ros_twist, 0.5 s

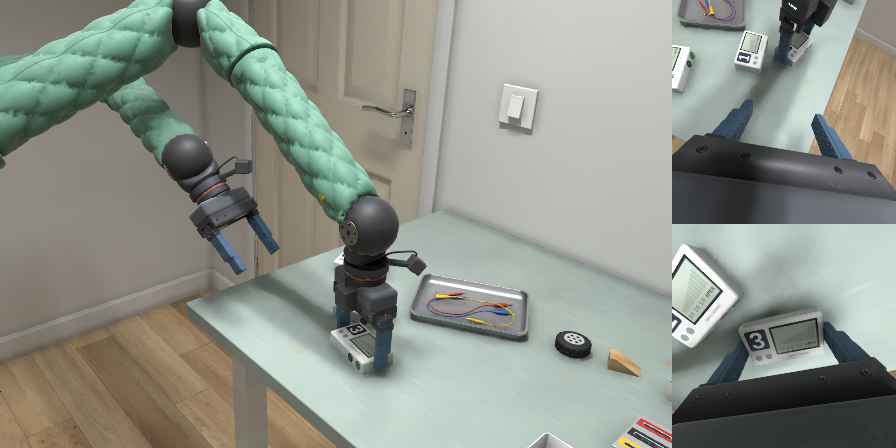R 544 -753 22, 0 0 -100, -33 -94 0, 99. L 522 -533 110, 10 -70 -71, -99 -14 0, 82. Camera -114 -1221 592, 71 57 -41, 64 -77 3

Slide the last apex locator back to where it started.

right_twist: {linear: {x: 0.043, y: -0.152, z: 0.000}, angular: {x: 0.00, y: 0.01, z: -0.72}}
right_gripper: {position: 0.090}
left_twist: {linear: {x: 0.000, y: 0.000, z: 0.000}, angular: {x: 0.00, y: 0.00, z: 0.00}}
left_gripper: {position: 0.082}
